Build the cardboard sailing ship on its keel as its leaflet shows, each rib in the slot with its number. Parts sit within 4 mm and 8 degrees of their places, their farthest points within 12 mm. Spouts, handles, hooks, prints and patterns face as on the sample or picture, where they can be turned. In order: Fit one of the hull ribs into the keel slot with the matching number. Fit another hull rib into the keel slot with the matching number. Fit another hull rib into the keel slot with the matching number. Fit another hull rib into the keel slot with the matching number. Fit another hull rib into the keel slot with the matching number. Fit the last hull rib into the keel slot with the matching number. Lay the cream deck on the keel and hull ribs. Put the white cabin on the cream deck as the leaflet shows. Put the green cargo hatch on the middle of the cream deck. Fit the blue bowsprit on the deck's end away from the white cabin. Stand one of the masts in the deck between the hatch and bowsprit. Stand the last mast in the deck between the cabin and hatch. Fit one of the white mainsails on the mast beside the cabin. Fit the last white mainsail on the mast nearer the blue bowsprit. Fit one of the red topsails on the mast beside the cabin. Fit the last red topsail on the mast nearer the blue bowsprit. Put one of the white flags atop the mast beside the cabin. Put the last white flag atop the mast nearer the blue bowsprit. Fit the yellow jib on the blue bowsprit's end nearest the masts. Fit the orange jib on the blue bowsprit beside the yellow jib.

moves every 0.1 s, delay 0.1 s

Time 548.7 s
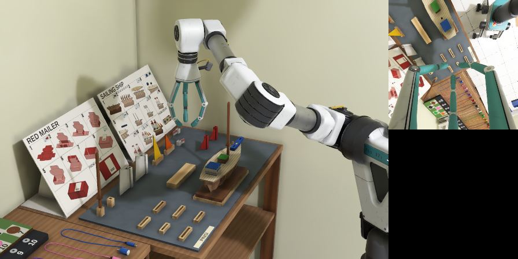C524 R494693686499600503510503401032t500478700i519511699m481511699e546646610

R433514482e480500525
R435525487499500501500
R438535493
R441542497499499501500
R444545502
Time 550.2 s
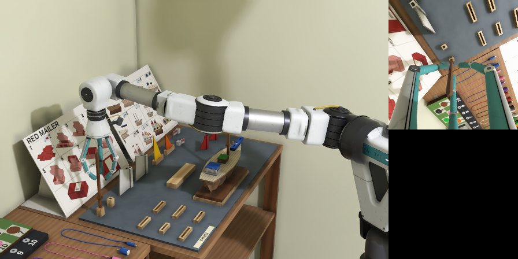C524 R427742686501600501510500401032t500478700i519511699m481511699e517673658

hold
hold
hold
hold
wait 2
R506498500
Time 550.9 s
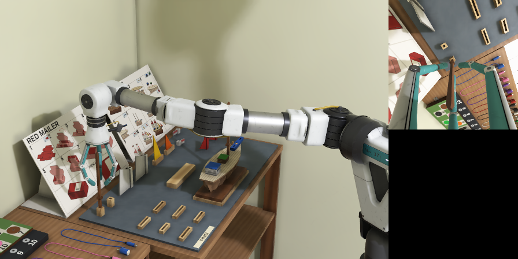C524 R426746686500600500510500401032t500478700i519511699m481511699e516676658

hold
hold
hold
hold
R502504500
R501509500
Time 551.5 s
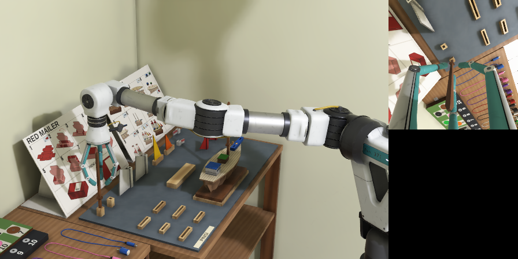C524 R427745686500600500510500401032t500478700i519511699m481511699e516676656

R501514500
R502515500t500503500i498499500m502499500
R503512500t500503499i497498499m503498499
R503508500t500507498i491495498m508495498
R503504500t500501500i499500500m500500501
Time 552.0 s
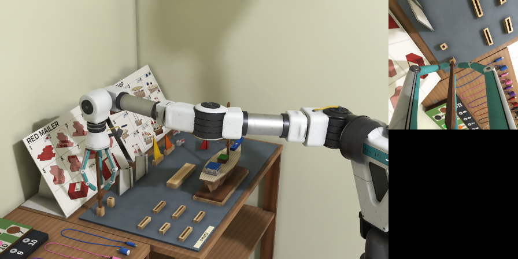C524 R426751686500600500510500401028t500480699i518510699m482510699e516679657

Rt500504499i496498499m504498499
Rt500497501i504502501m497502501
R504499499t500500501i500500501m501500501
Rt500505501i496497501m505497501
Rt500501500i499500500m501499500
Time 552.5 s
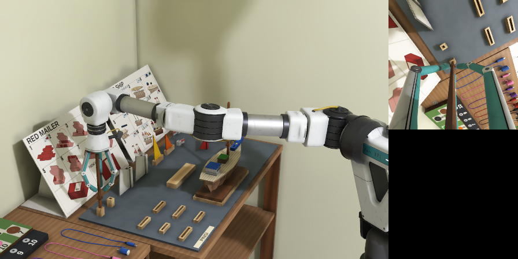C524 R426752686500600500510500401023t500482699i515509699m485509699e516680657

Rt500506498i493496497m507496497
Rt500504500i497499500m503498500
Rt500503501i498499501m502499501
Rt500497501i499500502m497502502
Rt500501499i499499499m502499499
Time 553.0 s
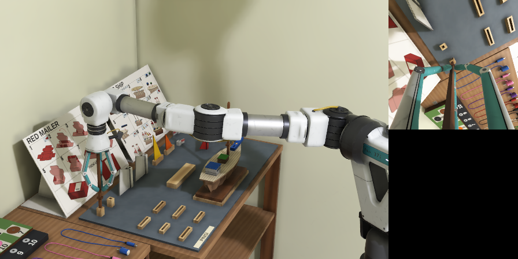C524 R426752686500600500510500401009t500489699i509506699m490506699e516680657

Rt500508498i492495497m509495497
Rt500513496i488493494m515491494
Rt500499500i502501501m499499500
Rt500502499i498499500m504495498
Rt500507497i493496497m509491495
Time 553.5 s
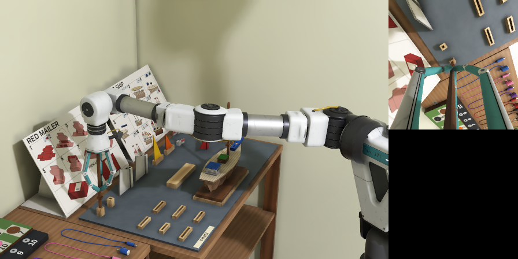C524 R426752686500600500510500401004t500490699i505503697m493506699e516680657

Rt500509497i491495496m511492495
Rt500510497i491495497m511492496
Rt500507498i495497498m508493497
hold
hold
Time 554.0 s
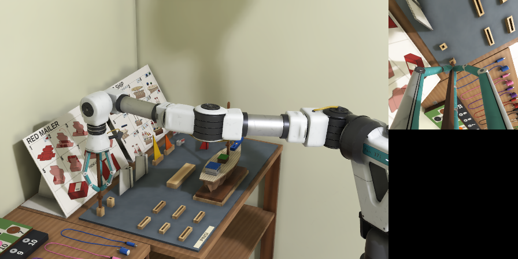C524 R426752686500600500510500401003t500490698i504502697m493505699e516680657

hold
R503495500
R503490500
R503483500
R504477500m507491496
R504471499
R504469499
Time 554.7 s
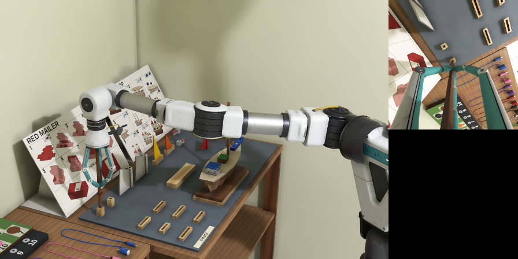C524 R426747686500600500510500401003t500490699i504502697m493505699e516678658

R504471499
R504476500
R504484500
hold
hold
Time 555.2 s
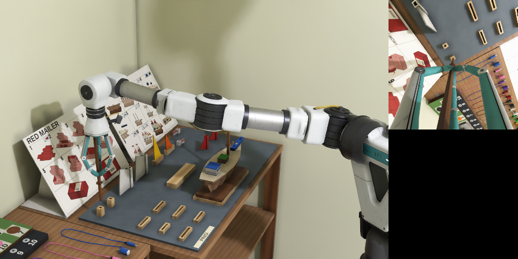C524 R426738686500600500510500401003t500490699i504502697m493505699e517673660

hold
hold
R512489502
R520478506
R532463511
R541454515
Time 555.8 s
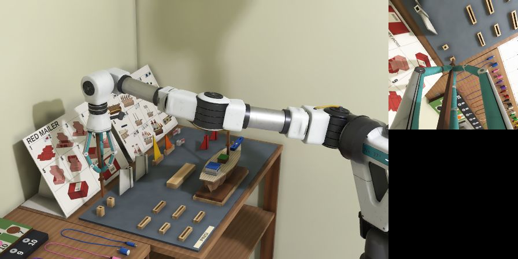C524 R429734688500600500510500401003t500490699i504502697m493505699e517670657

R549451518
R554454521
R559466523501501500500t500509497i494496498m510490495
R564478526501501500500t500510496i492495497m511489494
R568489527501501500500t500511496i491495496m512488494e515485473
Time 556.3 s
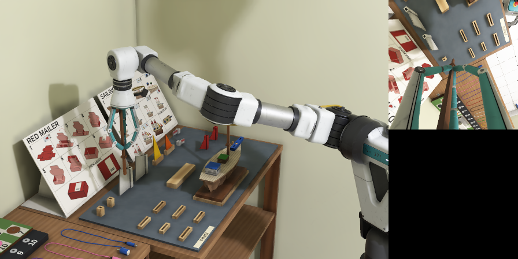C524 R449717696499600500510500400002t500490699i504502697m493505699e523658641

R569495527501501500500
R570497528i492495496
R570498528501501500500
R569499528
R569499528501501500500
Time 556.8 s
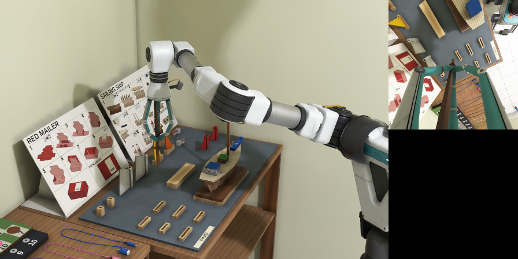C524 R476716707497600501508501400002t500490698i503502697m493504698e530652630

R569499528t500509497i495497498m510489495
R569499528501501500500t500508498i497498499m508490496
R569499528t500509497i495497498m510489495e504486506
R569499527501501500500t500511496i493495497m511489494e503485510
R567499527m512488494e502485513
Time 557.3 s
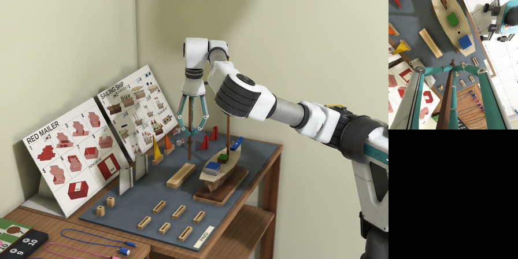C524 R504716719496600502507502400002t500490699i504502697m493504699e533647628

R563500525501502499500e500487515
R551507520501501499500
R537515514t500510497i495497498m510490495
R521522508t500508497i498499499m508491496
R510523503
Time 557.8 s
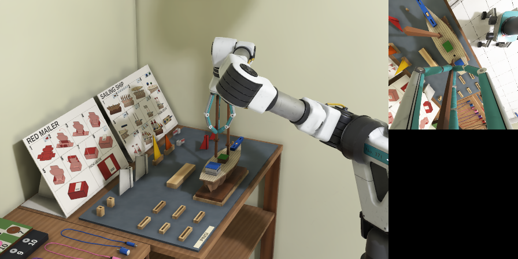C524 R525719727496600503506503400002t500490699i503502697m493504699e534641632

R504516501i498498499
Ri497498499
hold
R502500499
Rt500509497i496497498m509490495
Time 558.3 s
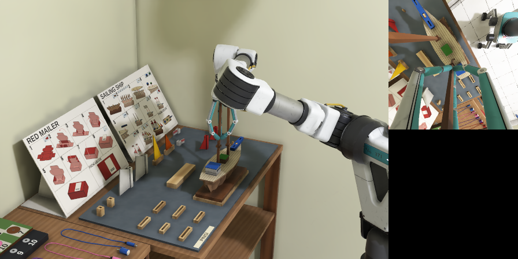C524 R526724728497600503506503400003t500490698i504502698m493504699e532644633

hold
R501500499i495497498m510490495
R500503498499500499500t500510497m510489495
R499505498499500498500
Rm511489494
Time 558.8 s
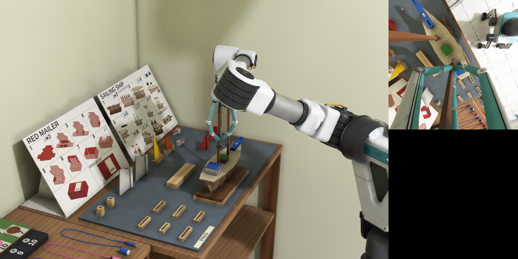C524 R526725727498600502506503400002t500490699i504502697m493504699e532644633

Rt499510496i494496497
Rt499511496
R502499499
hold
hold
hold
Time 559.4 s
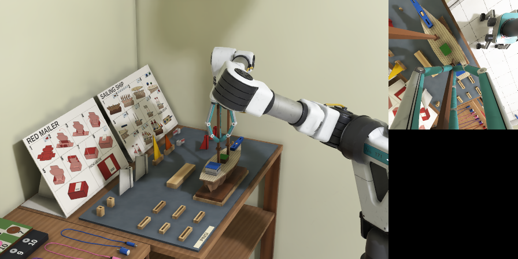C524 R526726727499600502506502400002t500490698i504502697m493504698e532645633

R501498499
R500498499
hold
R500499500
R501499500i495496498m512488494
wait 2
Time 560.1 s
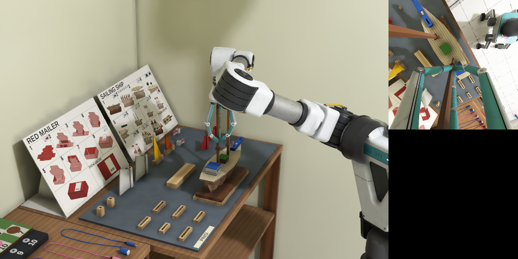C524 R525726727499600502506502400002t500490698i504502697m493504698e532645633

R503501500500500502500
R505502500501500503500
R505504500
R504504499
R502505499
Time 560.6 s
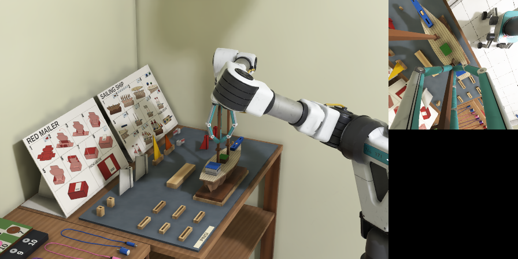C524 R526727727497600503506503400002t500490698i504502697m493504698e532645633

R501506500
R501508500
R502511500
R502516499
R502520499t499511496i494497498m512487493
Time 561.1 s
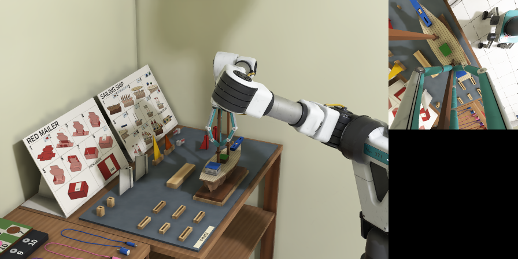C524 R526731727496600503506503400002t500490698i504502697m493504698e531646633

R502520499t499511496
R501517500t499511496m511487494
R501512500t499511496
hold
hold
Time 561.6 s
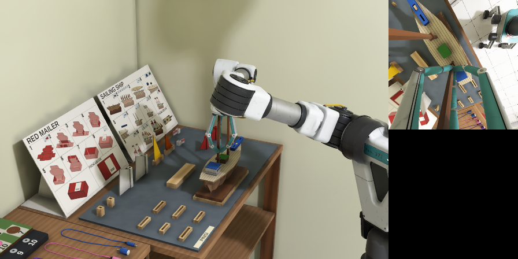C524 R526737727496600503506503400002t500490698i504502697m493504698e530649633

R502502499
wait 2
R502500499
R501498499t499508498i496498499m509491496
Rt500503499i499499500m503497499
Rt500499500i501500500m499500500
Ri501501500m499500500
Rt500499500i502501500m499501500
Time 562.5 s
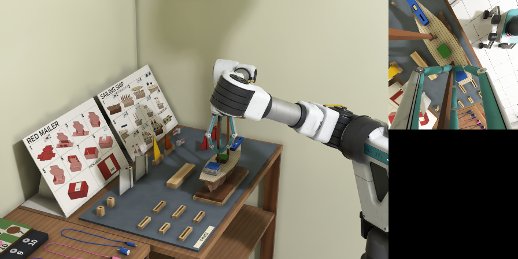C524 R526736727496600503506503400005t500489699i505502698m492505699e530649633

R502499500t500498500i502501500m498501500
Rt500496500i503502500m497501500
hold
Ri506504500m497502500
Ri506504501
R501496499t500499501m498502501
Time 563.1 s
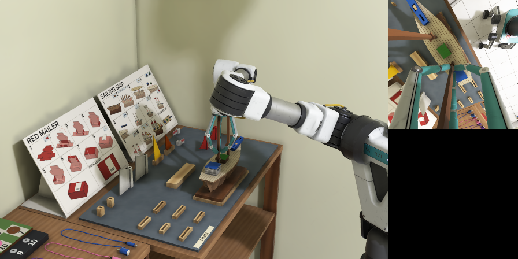C524 R526737727496600503506503400014t500484699i509505698m488507699e530649633

R501488499i503502501
R501475500t500496501i504503501m496502501
R502457500t500495500i505503501m495502500
R502441500
R502430500m498501500
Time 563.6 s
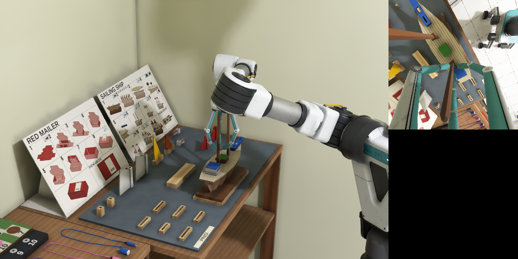C524 R526730727496600503506503400026t500480700i517510699m483510700e531647633

R502426500e516471504
R502426500e516471506
R503431500e515473507
R502446500
R499464501
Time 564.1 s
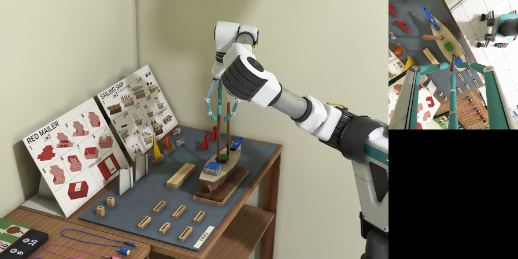C524 R526702727496600503506503400030t500478699i518511700m481511700e538635633

R488481506
R474492513
R459502521
R448511527499500499500
R445524528
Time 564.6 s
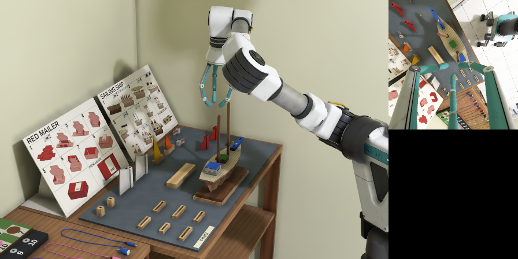C524 R519693731497600503506503400030t500478699i518511700m481511700e537633638

R446536527
R450544525
R453548523499500501500
R454550522
R454551522499500500500
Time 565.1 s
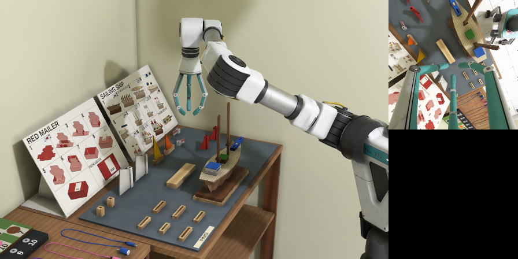C524 R497707742499600502506502400030t500478699i518511700m481511700e528642652

R454552523
R454552523
R455552523
R455551523500500501500
R455551522
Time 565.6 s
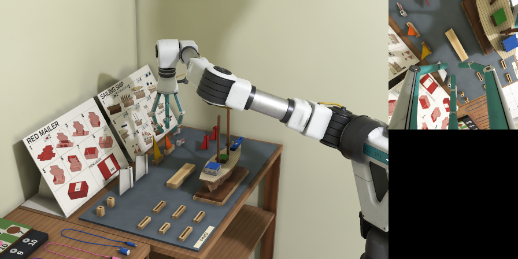C524 R477729751500600500506500400030t500478699i518511700m481511700e520656668

R456549522
R462543519500500501500
R470533515
R482520509
R493508504500500501500
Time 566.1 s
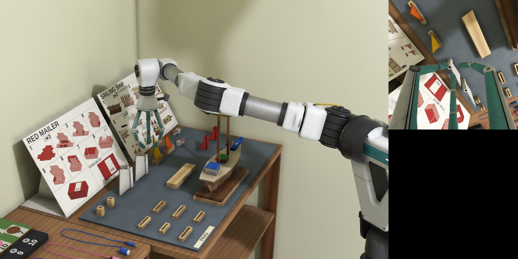C524 R460749760501600500506500400030t500478699i518511700m481511700e519670687

R499501500
hold
hold
hold
R502506498
R501514497500499500500
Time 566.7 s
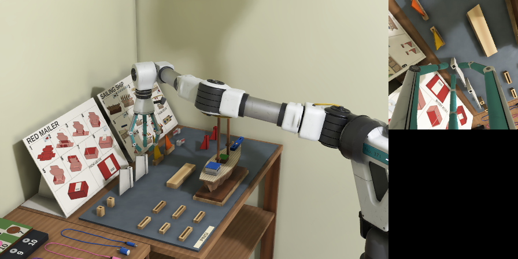C524 R458751761500600500506500400030t500478699i518511700m481511700e519672690

R501520498
R502521499t500503500i498499500m502499500
R502518499t500505499i494496498m506497498
R503513499t500502500i498499500m502499500
R503508499
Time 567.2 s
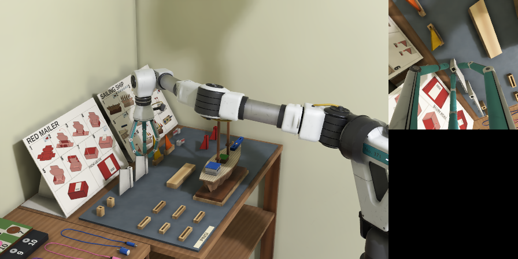C524 R457758761500600500507500400025t500481699i516509699m484509699e519676690

Ri502501501
R502500499
Rt500503500i497498500m502499500
Rt500505500i495497500m504497500
Rt500505500m504497500
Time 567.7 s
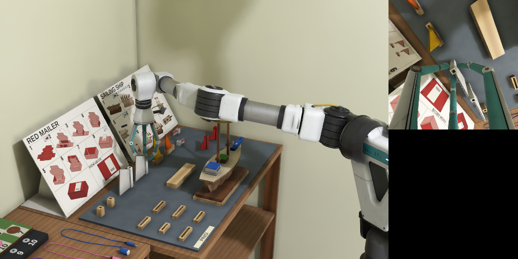C524 R457761761500600500507500400023t500482699i515509700m484509700e519677690

Rt500504500i497498500m504498500
Rt500506498i491495497m509495497
Rt500513495i483490492m518490492
R502496499t500518492i477487488m524486488
R502487499i478488490m523486489
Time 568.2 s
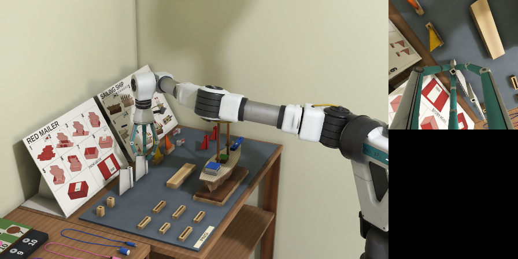C524 R457761761500600500507500400013t500487699i510506699m488507699e519677690

R502475499
R502456499t500516494m522485489
R504441498
R510431496
R517429492
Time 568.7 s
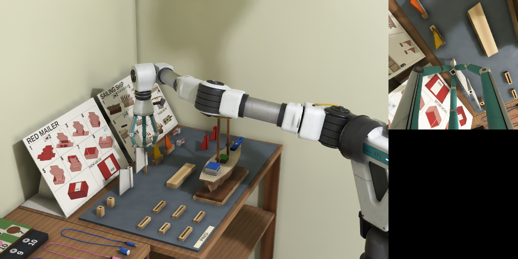C524 R457750761500600500507500400011t500489698i509505698m489508699e519672690

R528433486
R538438482
R545442478i479489490m521484489
R548444477
R549445476
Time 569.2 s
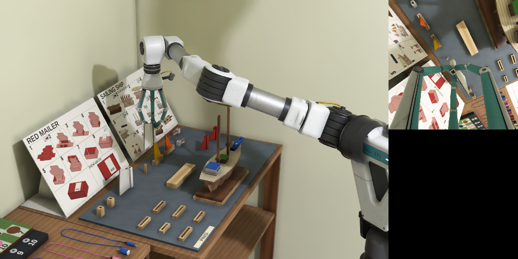C524 R467724756499600500507500400011t500488698i509505698m489507699e521656678

R549446476
R549446476
R550446476499500499500i480490491m522484489
R550446476e519469478
R550447476
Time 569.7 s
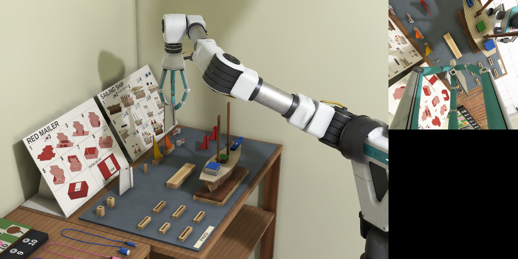C524 R487702746499600500507500400011t500488698i509505698m488507699e526642662

R553451475
R556458473
R560471471
R560483471499500500500t500515495m522483489
R551493475
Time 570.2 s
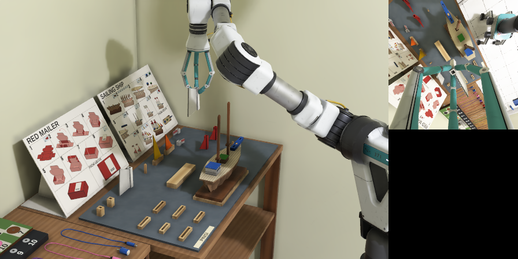C524 R508684735499600500507500400011t500488698i509505698m488507699e536631649

R539497481
R523499489
R512500495
hold
hold
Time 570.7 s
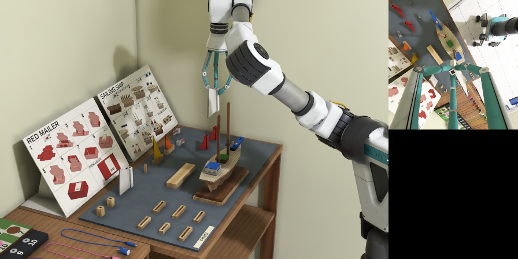C524 R522682728499600499507499400011t500488698i508505698m488507699e540628640

hold
hold
R504498499i480491491m522483488
R507498498500500502500
R509498498500501503500
R509499498500501503500
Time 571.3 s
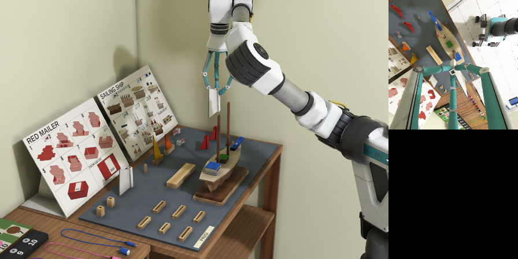C524 R523682728499600499507499400011t500488698i508505698m488506699e541628640

R507502498500501502500
R505506499
R504508499500501501500t499516494i482490492m524483488
R503507499
R503506499
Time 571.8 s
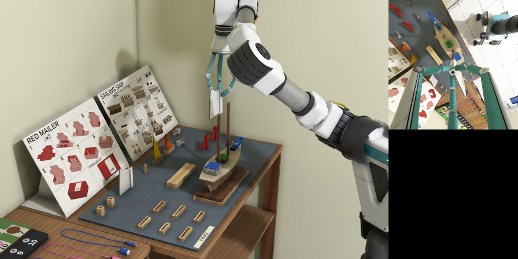C524 R525684727496600499506499400011t500488698i508506698m487506699e541628638

R502505500
R502506500
R502507500
R502509500
R502511499
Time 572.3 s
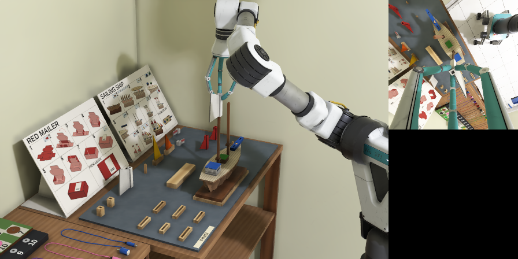C524 R525687727496600499505499400011t500488698i508506698m487506699e541629638

R502516500
R502523500
R502533500t499516495i483490493m524484488
R502543500t499516494e489515499
R502550500
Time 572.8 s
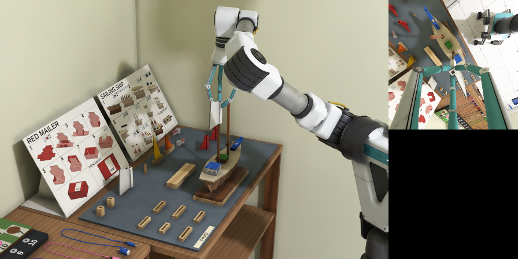C524 R525695727496600498505499400011t500488698i508505698m487506699e539632637

R503553499
R503553500
R503551500
R503544500
R503534499
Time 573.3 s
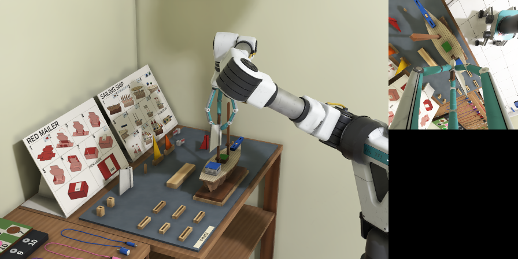C524 R525716728496600498505499400011t500488698i508505698m488506699e534639636

R502524499t499516494i483491493m524484487
R502516499t499516494
Rt499516494
R502503500t499516494i483491493
R502500500t499516494
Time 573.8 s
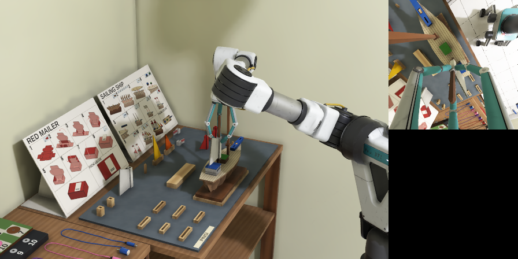C524 R525727727496600499505499400011t500488698i508505698m488506699e531644636

Rt499516494
Rt499516494i484491493
Rt499516494
Rt499516494
R501498500t499516494
Rt499508497i492495497m512491495
Rt500501500i499500500m500500501
Rt500499500i501501500m499501500
R502498499t500499500i501501500m499501500
Rt500498500i501500500m499500499
Rt500498500i502501500m499500500
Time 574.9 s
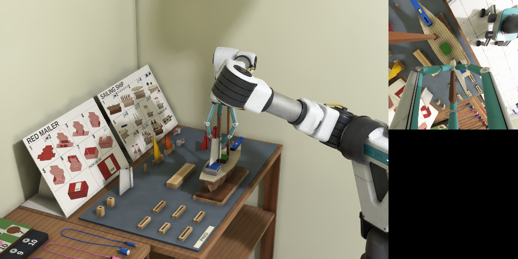C524 R525727728496600499505499400016t500486698i510507699m486508699e531644636

Rm499500500
Rm499501500
R502494500t500499500i503501500
R501485500t500498500i503502500
R501469500t500495501i506503501m497502501
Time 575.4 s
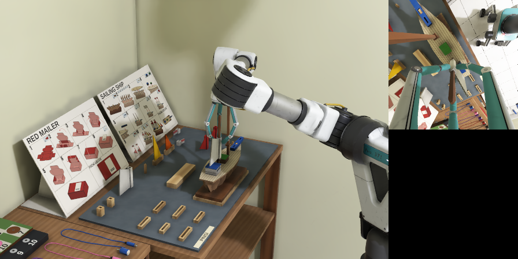C524 R525727727496600499505499400020t500484698i513508699m484509699e531644636

R501452500t500495501
R502439500
R502433499m499501500
R498439499
R490453500e508484508
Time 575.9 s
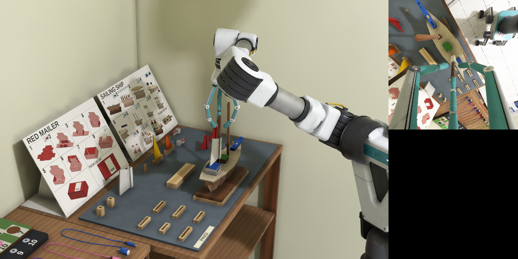C524 R525709728496600499505499400030t500478699i518511700m482511700e535637636

R476470502
R459484504500499499500
R445496505
R437506504
R437517504500500500500
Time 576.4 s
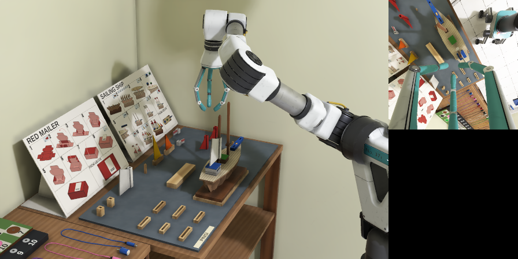C524 R514696729497600499506499400030t500478699i518511700m481511700e536635639

R441528504500500500500
R445538504
R449544503501500500500
R451547503
R452548503
